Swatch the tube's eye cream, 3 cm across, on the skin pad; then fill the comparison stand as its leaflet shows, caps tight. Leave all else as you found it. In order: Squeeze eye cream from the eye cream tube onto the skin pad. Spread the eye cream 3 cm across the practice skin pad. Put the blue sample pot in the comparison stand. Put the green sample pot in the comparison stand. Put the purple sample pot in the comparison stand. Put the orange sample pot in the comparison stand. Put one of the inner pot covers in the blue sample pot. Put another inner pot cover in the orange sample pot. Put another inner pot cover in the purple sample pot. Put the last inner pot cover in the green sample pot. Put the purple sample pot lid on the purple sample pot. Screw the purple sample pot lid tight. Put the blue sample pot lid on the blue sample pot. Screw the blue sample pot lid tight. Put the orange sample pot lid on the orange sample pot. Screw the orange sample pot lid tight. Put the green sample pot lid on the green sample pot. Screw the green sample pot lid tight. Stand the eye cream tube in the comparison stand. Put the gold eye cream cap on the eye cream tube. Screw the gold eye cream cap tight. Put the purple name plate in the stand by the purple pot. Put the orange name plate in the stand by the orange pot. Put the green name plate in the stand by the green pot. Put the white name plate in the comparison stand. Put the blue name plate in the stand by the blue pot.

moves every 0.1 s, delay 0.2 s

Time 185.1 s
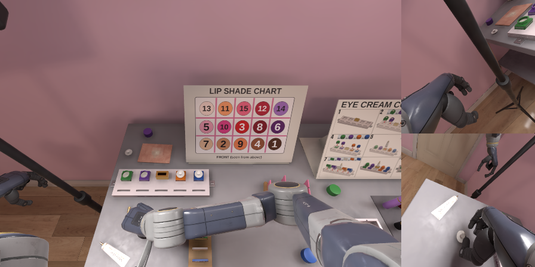C553 R460660274500600499407500536012t518528606i518565608m507544574r490540566l479540559e560621284 L365656301500600500480500402045t515483624i524423626m506423625r490459566l479461559e401608214 E500553

R501503499
R501507499
R501510499500499500500
R501511499
R501510499
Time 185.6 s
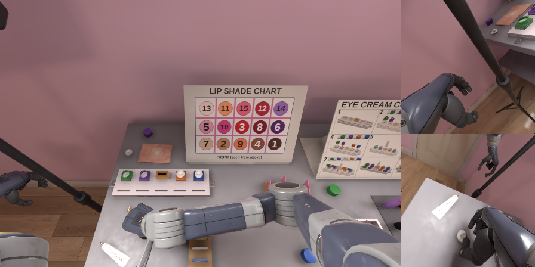C553 R460662274500600499407500536012t518528606i518565608m507544574r490540566l479540559e561622283 L365656301500600500480500402045t515483624i524423626m506423625r490459566l479461559e401608214 E500553

R501507499t500503500i500498500
R501504499t500503499i500498499m500500499r500500499
Rt500503500i500498500m499500500r500500501
Rt500501499i500498499r500500499
Rt500501500i500497500m500500501r500500501
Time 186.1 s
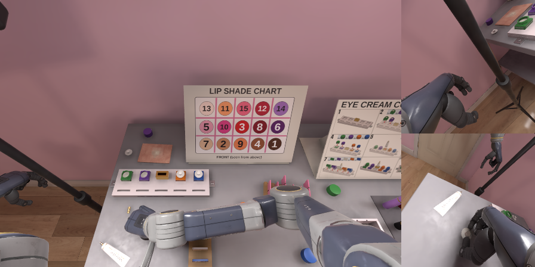C553 R460666274500600499406500535009t518530606i518564607m507544574r490540566l479540559e561623282 L365656301500600500480500402045t515483624i524423626m506423625r490459566l479461559e401608214 E500553

Rt499503500i500496500
Rt499504501i500496501
Rt500504500i501496500
Ri500495500
Rt500497500i500497500
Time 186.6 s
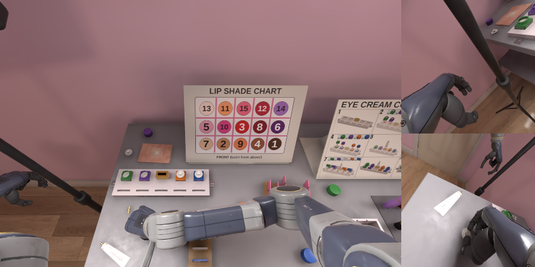C553 R460666273500600499406500535003t517534607i518559608m506543574r490540567l479540559e561623282 L365656301500600500480500402045t515483624i524423626m506423625r490459566l479461559e401608214 E500553

Rt500500499i500498499m500500499r500500499
Rt500503498i500498498m500500497r500500497l500500498
hold
Rt501504499i501497499m500500497r500500497l501500497
Rm500500497r500500497
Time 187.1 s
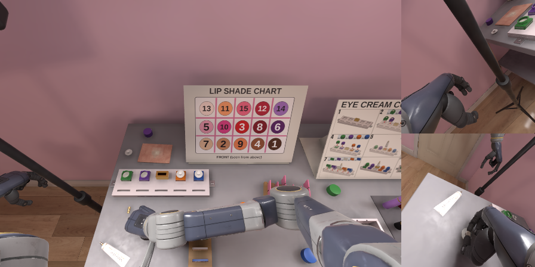C553 R460666274500600499406500535002t517534606i518557607m506544573r490540565l479540558e561623282 L365656301500600500480500402045t515483624i524423626m506423625r490459566l479461559e401608214 E500553

Rm500500497r500500497l501501498
Rt500504499i500496499m500500497r500500497l500500498
Rm500500497r500500497l500500498
R501497499
R501494500t501504498i501496498m500500497r500501498l500501498e498497505
